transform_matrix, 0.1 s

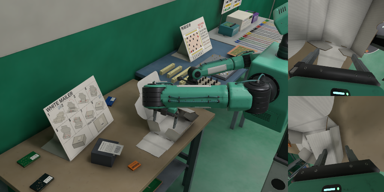R 544 -141 92, -1 39 -92, 3 -92 -39, 61. L 524 120 107, 1 -1 -100, -99 -17 -1, 110. Base. Camera -147 1413 1152, 46 -72 -52, -81 -58 9
right matrix: 0.999 0.029 -0.013 0.544 0.032 -0.919 0.393 -0.141 -0.001 -0.393 -0.919 0.092; gripper: 0.061
left matrix: 0.165 -0.986 0.010 0.524 -0.986 -0.165 -0.012 0.120 0.013 -0.008 -1.000 0.107; gripper: 0.110
base: 0.000 0.000 0.000

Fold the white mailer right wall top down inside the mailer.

right matrix: 1.000 0.026 -0.014 0.544 0.029 -0.924 0.382 -0.142 -0.003 -0.383 -0.924 0.088; gripper: 0.060
left matrix: 0.030 -1.000 0.001 0.523 -1.000 -0.031 -0.008 0.121 0.008 -0.001 -1.000 0.097
